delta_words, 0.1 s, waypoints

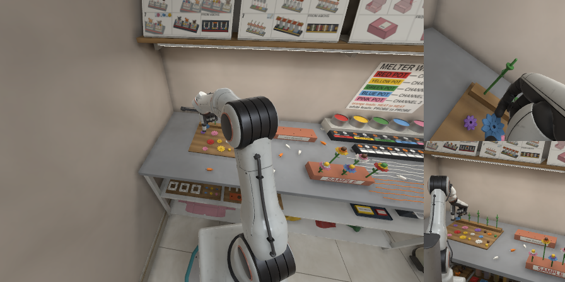R -37 607 740, 1 100 -1, 19 1 98, 24, tips 23 35 155, 24 95 156, 9 64 89, -14 60 80, -31 60 72. Base. Camera 688, 0 71 71, 100 0 0

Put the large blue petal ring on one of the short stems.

R right 33 up 33 away 44 ccw 16 close 15t500506498i500495499m500500500r500500500l501499501 B500500500
